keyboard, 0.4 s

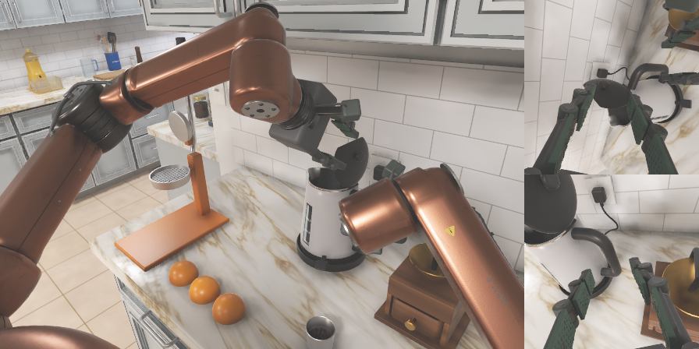R 192 426 586, 26 59 77, 95 0 -32, 55. L 129 273 615, 52 61 59, -44 79 -43, 50. Camera 1545, -3 46 89, 100 7 0

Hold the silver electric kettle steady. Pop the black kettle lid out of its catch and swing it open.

R> a2 r7 s8 L> a2 r1 s2
